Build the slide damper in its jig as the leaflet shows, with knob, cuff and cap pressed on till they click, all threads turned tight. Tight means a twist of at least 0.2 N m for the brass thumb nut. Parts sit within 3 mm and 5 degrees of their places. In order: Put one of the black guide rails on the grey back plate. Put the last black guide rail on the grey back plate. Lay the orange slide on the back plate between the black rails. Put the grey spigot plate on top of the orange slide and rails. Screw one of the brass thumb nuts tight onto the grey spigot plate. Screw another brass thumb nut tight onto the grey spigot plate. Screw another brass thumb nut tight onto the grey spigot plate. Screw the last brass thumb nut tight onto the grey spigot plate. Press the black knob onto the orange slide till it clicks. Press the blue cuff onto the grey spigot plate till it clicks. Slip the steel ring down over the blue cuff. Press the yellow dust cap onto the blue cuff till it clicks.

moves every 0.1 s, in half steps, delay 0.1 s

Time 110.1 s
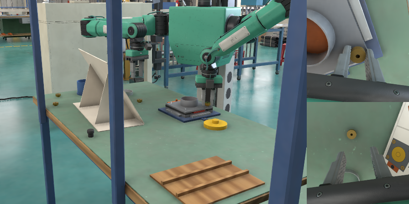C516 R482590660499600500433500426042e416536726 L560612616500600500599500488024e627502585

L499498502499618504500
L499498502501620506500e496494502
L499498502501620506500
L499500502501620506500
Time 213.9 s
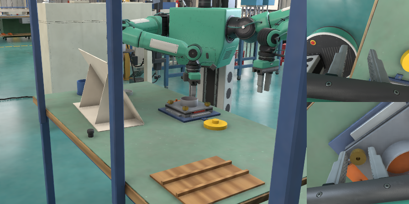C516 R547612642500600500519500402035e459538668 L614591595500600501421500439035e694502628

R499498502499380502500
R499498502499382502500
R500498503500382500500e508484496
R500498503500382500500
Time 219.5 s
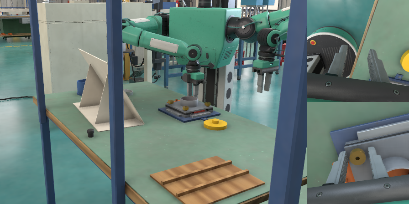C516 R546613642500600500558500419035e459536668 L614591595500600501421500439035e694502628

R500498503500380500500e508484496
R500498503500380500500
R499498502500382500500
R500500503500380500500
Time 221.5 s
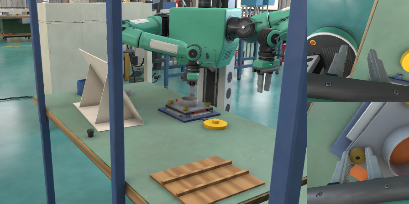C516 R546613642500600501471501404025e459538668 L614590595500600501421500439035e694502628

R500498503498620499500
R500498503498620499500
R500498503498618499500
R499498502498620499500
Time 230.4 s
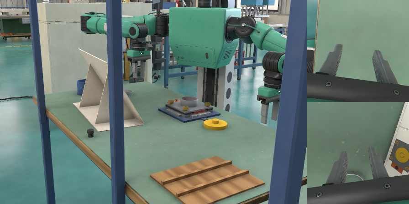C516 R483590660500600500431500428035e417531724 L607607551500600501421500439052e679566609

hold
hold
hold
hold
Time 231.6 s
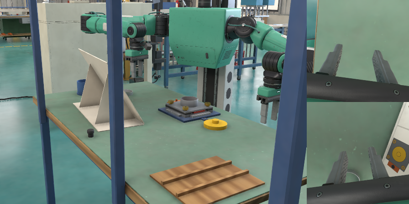C516 R481590660500600500432500427035e416531727 L606607551500600501421500439052e679566608

B512504467
B516505457
B519505448
B522506438
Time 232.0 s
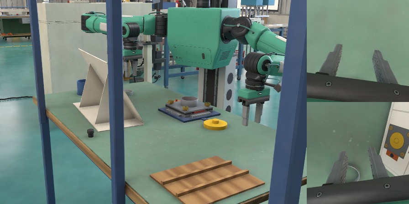C516 R472590665500600500425500434035e415531736 L585607543500600501415500448052e666566595

B525507431
B527507426
B528507423
B529507420
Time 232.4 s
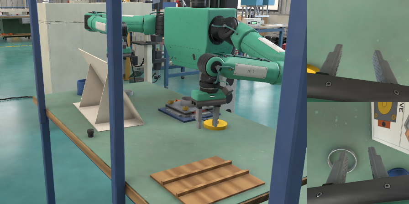C516 R457590677500600500413500451035e415531758 L542607534500600501406500467052e633566569

B529508419
B529507421
B527507426
B525507430
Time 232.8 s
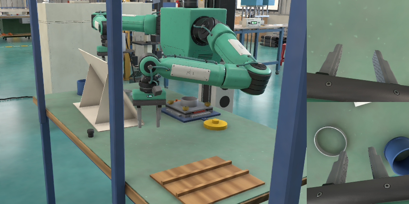C516 R442590694500600500404500473035e421531783 L491607536500600501400500490052e588566548

B523506435
B520505444
B517505453
B513504463
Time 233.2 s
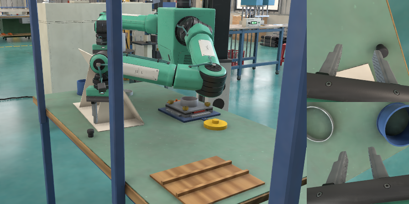C516 R434590710500600500400500491035e431531802 L454607545501600501400501508052e549566539

B510503474
B505502486
hold
hold
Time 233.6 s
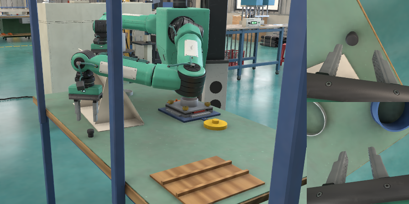C516 R432590716500600500400500498035e435531809 L440607550501600501401501515052e532566538

hold
hold
hold
hold
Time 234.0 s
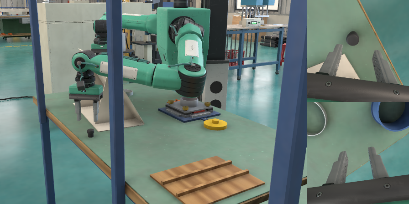C516 R433590716500600500400500498035e436531809 L441607550500600501401500515052e532566538

hold
L511512495
L517530490499500502500
L516538492
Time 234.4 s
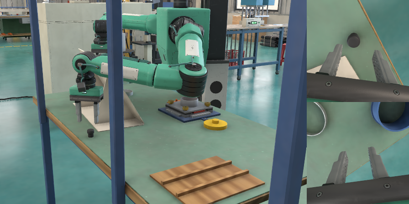C516 R433590716500600500400500498035e436531809 L442609549500600501401500515052e533565538

L511536495
L506534499
L504528501
L503516502
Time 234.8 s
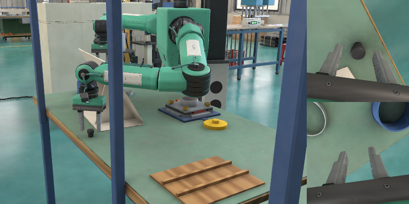C516 R433590716500600500400500498035e436531809 L443618548500600500401500515052e536565537

hold
hold
L502496501500500500460
L502496501500500500460
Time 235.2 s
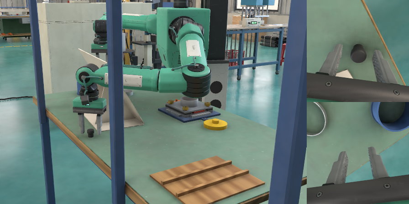C516 R433590716500600500400500498035e436531809 L444619548500600500401500515052e537566538

L502496501500500500460
L502498501499500502473
hold
hold
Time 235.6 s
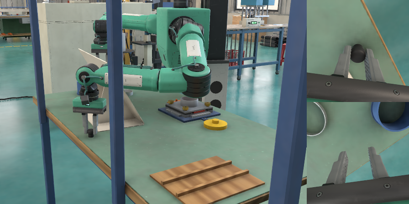C516 R433590716500600500400500498035e436531809 L444619548499600500401499515023e537566538

hold
hold
hold
L500498503
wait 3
L502470501
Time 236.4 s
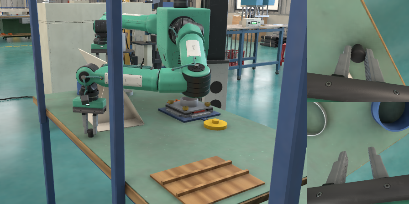C516 R433590716500600500400500498035e436531809 L443619548500600500401500515023e537566538

L502442501
L502418501
L502412504
L502422501498498499500
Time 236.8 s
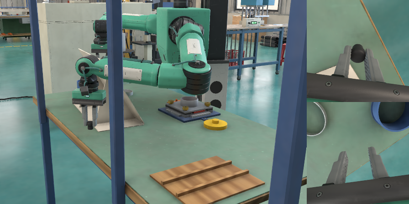C516 R433590716500600500400500498035e436531809 L443609548499600500401499515023e536563537

L502442501
L502470501
hold
hold
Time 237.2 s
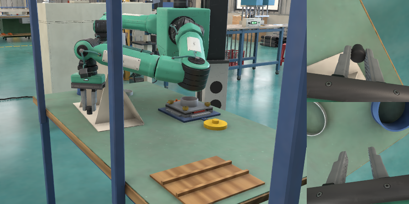C516 R433590716500600500400500498035e436531809 L443597548500600499401500514023e534560536

hold
B495496505
B486490513
B476483522
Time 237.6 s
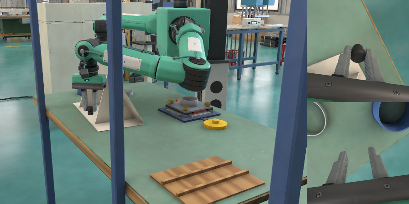C516 R433591715501600500400501497035e436531809 L445597548500600500401500513023e536560536

B468477530
B460471538
B454466545
B450462549
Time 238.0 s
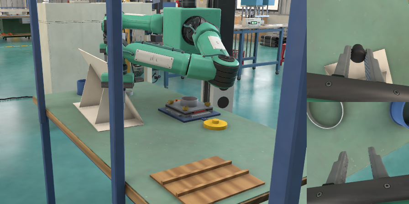C516 R445590718500600500401500487035e438531811 L474597552500600499400500503023e561559547

B449460550
B447460551
B449461550
B451463548
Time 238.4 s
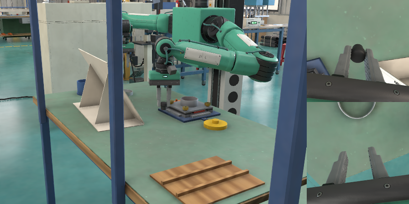C516 R462590723500600500404500472035e441531814 L516597563500600499401500488023e602560571

B456467544
B462472537
B470478529
B479485521
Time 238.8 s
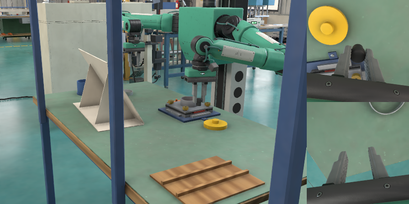C516 R475590729500600500408500461035e443531816 L548597577500600499403500476023e634560597

B489492511
hold
hold
hold
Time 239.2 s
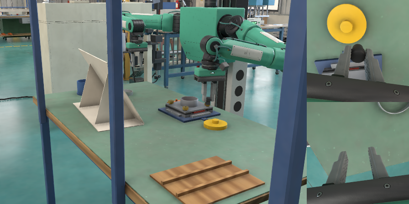C516 R478590730500600500409500458035e444531817 L555597580500600499404500474023e643560605

hold
L504494505500500500500
hold
hold
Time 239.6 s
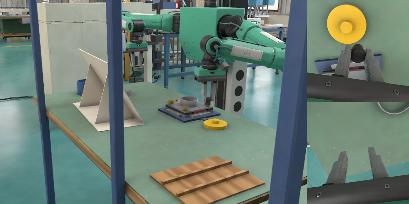C516 R478590730500600500409500458035e444531817 L555597580500600500404500474023e643560605

hold
hold
hold
L492498528500504500500
L480500557500510500500
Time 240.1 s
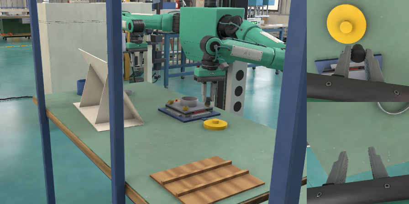C516 R478590730500600500409500458035e444531817 L555597580500600500404500474023e643560605

L470498582500512500500e478514496
L463496594502512501500e470512493
L461492598502510501500e462512492
L461490598500508500500e453512490
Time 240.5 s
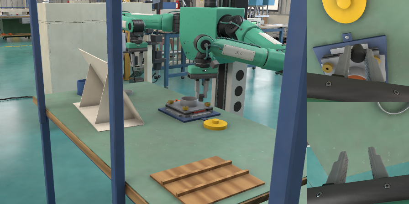C516 R478590730500600500409500458035e444531817 L548597595500600500402500481023e639562604

L461492598e447508488
L462498599502500501500e444504489
L462506599503494500500e441504489
L464512600503490500500e433512493
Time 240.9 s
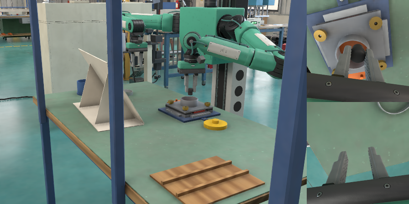C516 R478590730500600500409500458035e444531817 L540596615500600499401500484023e629564602

L465516596502486501500e430516498
L468518591500486500500e431516499
L476514574500488500500e441508499
L483510554502490501500e458502499
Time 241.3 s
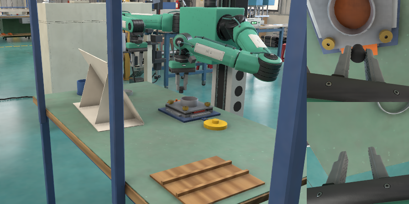C516 R478590730500600500409500458035e444531817 L531599636500600499403500476023e615566601

L492506528502494501500e478498499
L499500512
hold
L500498500
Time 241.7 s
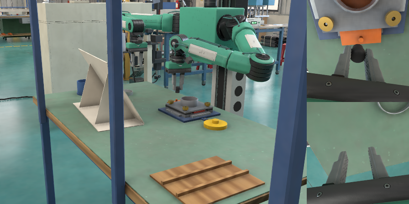C516 R478590730500600500409500458035e444531817 L529601643500600500404500471023e609566600

hold
hold
hold
hold
L499516494
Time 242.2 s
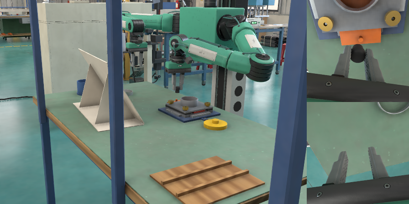C516 R478590730500600500409500458035e444531817 L528601643500600500404500471023e609566600

L497532490
L498534493
L500526497
L500520500
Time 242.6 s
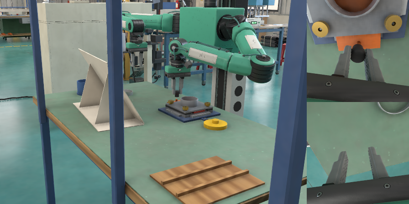C516 R478590730500600500409500458035e444531817 L528607641500600500404500471023e610568601

L502518501
hold
hold
hold
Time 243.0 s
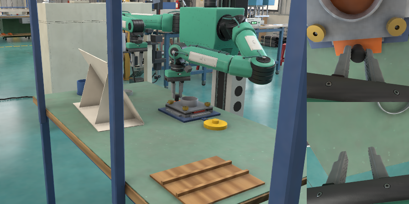C516 R478590730500600500409500458035e444531817 L528611641500600500404500471023e611569601

hold
L500506503
L502512501
L502514501
L502516501
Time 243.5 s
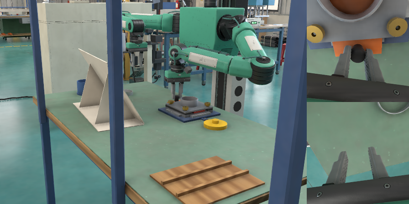C516 R478590730500600500409500458035e444531817 L528612641500600500404500471023e611569602

L502522501
L502528501
hold
hold
